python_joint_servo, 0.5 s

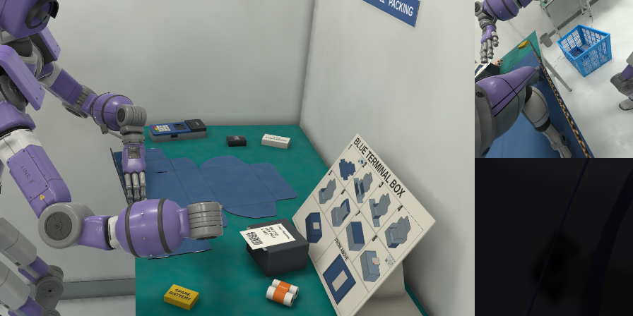R joints 55 37 2 70 84 -99 -79, 507 -312 881, 6 25 -97, 23 94 26, 28, tips 55 104 74, 26 141 100, 4 153 102, -18 145 98. L joints 52 41 -51 122 64 -69 -28, 345 37 826, 0 0 -100, -6 100 0, 96, tips 15 36 107, 21 -130 107, 4 -131 108, -13 -131 104. Torso joints 434. Base. Camera 337 -1369 1646, 20 87 -45, 98 -19 6
right.servo_j([0.964, 0.644, 0.031, 1.227, 1.469, -1.723, -1.374])
right.gripper.move(0.028)
right.move_thumb(0.055, 0.104, 0.074)
right.move_index(0.026, 0.141, 0.100)
right.move_middle(0.004, 0.153, 0.102)
right.move_ring(-0.018, 0.145, 0.098)
left.servo_j([0.909, 0.711, -0.895, 2.128, 1.111, -1.204, -0.494])
left.gripper.move(0.096)
left.move_thumb(0.015, 0.036, 0.107)
left.move_index(0.021, -0.130, 0.107)
left.move_middle(0.004, -0.131, 0.108)
left.move_ring(-0.013, -0.131, 0.104)
torso.move(0.434)
base.move(0.000, 0.000, 0.000)

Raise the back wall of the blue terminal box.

right.move_index(0.027, 0.143, 0.097)
left.servo_j([0.897, 0.698, -0.929, 2.171, 1.090, -1.224, -0.489])
left.move_thumb(0.015, 0.037, 0.106)
left.move_index(0.022, -0.130, 0.107)
left.move_middle(0.004, -0.130, 0.108)
left.move_ring(-0.013, -0.130, 0.105)
